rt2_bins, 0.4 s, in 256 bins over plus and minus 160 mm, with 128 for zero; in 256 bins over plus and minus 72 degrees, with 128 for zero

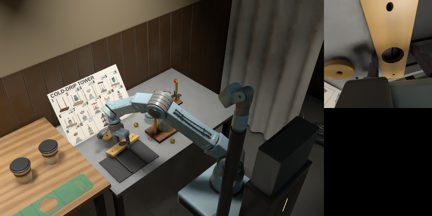R 581 249 17, -23 2 -97, -96 -16 23, 67. Base. Camera -513 946 1285, 57 -52 -63, -67 -74 0

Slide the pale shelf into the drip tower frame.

0 128 128 128 128 128 128 173 128 128 128
